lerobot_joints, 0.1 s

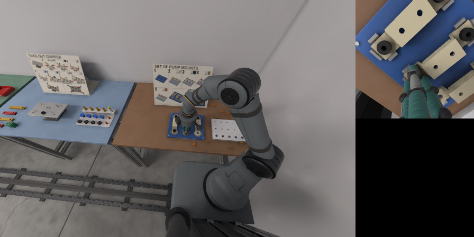R joints 52 -102 36 110 -10 39 -50, 386 152 887, 1 0 -100, 100 0 1, 22. Torso joints 765. Base. Head 5 56. Camera 11 175 1587, 56 5 -83, 9 -100 0
{"j1.pos": 51.7, "j2.pos": -102.1, "j3.pos": 35.6, "j4.pos": 110.1, "j5.pos": -10.5, "j6.pos": 39.5, "j7.pos": -49.6, "grip.pos": 17, "t1.pos": 765.1, "forward.pos": 0.0, "left.pos": 0.0, "turn_left.pos": 0.0, "pan.pos": 4.9, "tilt.pos": 56.0}

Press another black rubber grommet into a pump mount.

{"j1.pos": 51.7, "j2.pos": -102.1, "j3.pos": 35.7, "j4.pos": 110.1, "j5.pos": -10.4, "j6.pos": 39.3, "j7.pos": -49.5, "grip.pos": 16, "t1.pos": 765.1, "forward.pos": 0.0, "left.pos": -0.1, "turn_left.pos": 0.0, "pan.pos": 4.9, "tilt.pos": 56.0}
